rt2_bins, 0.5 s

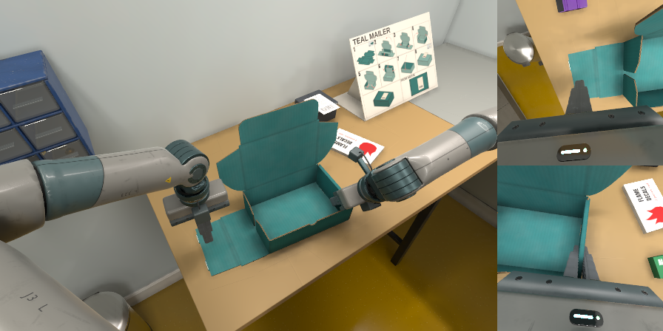R 550 -120 27, 52 3 -85, 5 -100 0, 9. L 551 252 66, 2 0 -100, 5 -100 0, 0. Base. Camera 141 252 692, 68 -20 -71, -34 -94 -6

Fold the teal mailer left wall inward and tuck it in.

0 128 128 128 128 128 128 255 125 145 117 129 130 128 255 128 128 128
